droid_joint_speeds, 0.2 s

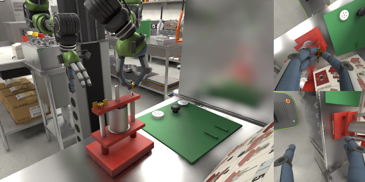R joints 1 -44 137 0 -108 1, 224 -226 1037, 43 -1 -90, 90 -3 43, 126, tips 0 -75 146, 12 74 147, -12 74 147. L joints -51 31 71 -41 -112 -84, 476 -164 1101, 0 1 -100, 53 85 1, 8, tips 0 14 145, 12 -12 147, -12 -11 146. Torso joints 845. Camera 897 -526 1307, -68 62 -39, 67 74 -1

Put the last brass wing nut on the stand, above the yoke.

[0.03, 0.00, 0.00, 0.00, 0.00, -0.03, 0.00, 0.000, 0.000, 0.000, 0.000, 0.000, 0.000, 0.000, 0.000, 0.000, 0.00, 0.01, -0.02, 0.00, 0.01, 0.01, 1.00, 0.000, 0.000, 0.000, 0.000, 0.000, 0.000, 0.000, 0.000, 0.000, 0.000]
